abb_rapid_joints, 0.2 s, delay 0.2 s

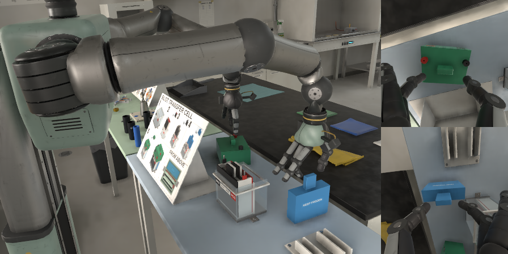R joints 96 -3 -121 50 -68 25 -48, 651 -33 161, -1 0 -100, -97 -24 1, 56, tips 0 -38 145, 23 102 129, 0 35 146, -23 100 131. L joints 106 53 -128 91 -64 9 -147, 540 396 141, 0 -2 -100, -7 -100 2, 74, tips 0 47 145, 23 -100 131, 0 -45 146, -23 -101 130. Torso joints 812. Base. Camera 232 -805 643, 10 92 -37, 99 -14 -7
T_ROB_R: MoveAbsJ [96.2,-2.6,-121.4,50.4,-68.4,24.8,-47.8], vmax, fine, tool0;
T_ROB_R: g_MoveTo 55.7;
T_ROB_R: Set_thumb [0.0,-38.1,144.7];
T_ROB_R: Set_index [23.0,102.2,129.3];
T_ROB_R: Set_middle [0.0,35.4,146.1];
T_ROB_R: Set_ring [-23.0,100.2,131.4];
T_ROB_L: MoveAbsJ [105.6,53.3,-128.1,91.0,-63.6,9.3,-147.2], vmax, fine, tool0;
T_ROB_L: g_MoveTo 74.3;
T_ROB_L: Set_thumb [0.0,46.9,144.7];
T_ROB_L: Set_index [23.0,-100.2,131.4];
T_ROB_L: Set_middle [0.0,-45.1,146.3];
T_ROB_L: Set_ring [-23.0,-101.4,130.3];
Set_torso [812.1];
Set_base [0.0,0.0,0.0];

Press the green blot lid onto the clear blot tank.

T_ROB_R: MoveAbsJ [93.8,-3.2,-122.2,48.8,-66.8,23.9,-47.9], vmax, fine, tool0;
T_ROB_R: g_MoveTo 32.3;
T_ROB_R: Set_thumb [0.0,-28.9,144.9];
T_ROB_R: Set_index [23.0,101.5,130.0];
T_ROB_R: Set_middle [0.0,25.7,146.2];
T_ROB_R: Set_ring [-23.0,102.7,129.3];
T_ROB_L: g_MoveTo 75.1;
T_ROB_L: Set_thumb [0.0,47.8,144.6];
T_ROB_L: Set_index [23.0,-102.8,128.7];
T_ROB_L: Set_middle [0.0,-44.7,146.3];
T_ROB_L: Set_ring [-23.0,-102.6,129.1];
